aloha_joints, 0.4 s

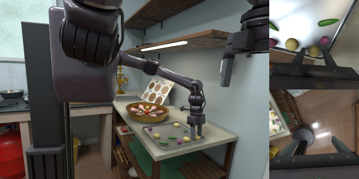R joints -13 139 28 114 -73 45 139, 421 -292 373, 0 0 -100, 0 -100 0, 110. L joints 79 15 -102 54 -64 3 66, 604 89 25, 6 -14 -99, 90 43 0, 56. Torso joints 779. Base. Camera 120 -542 410, 17 97 -19, 99 -16 5
[1.376, 0.267, -1.780, 0.948, -1.109, 0.058, 1.145, 0.51, -0.231, 2.429, 0.485, 1.983, -1.267, 0.792, 2.432, 1.00, 0.779, 0.000, 0.000, 0.000]

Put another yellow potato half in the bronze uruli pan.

[1.366, 0.260, -1.782, 0.936, -1.102, 0.057, 1.140, 0.45, -0.231, 2.428, 0.485, 1.983, -1.267, 0.792, 2.432, 1.00, 0.779, 0.000, 0.000, 0.000]
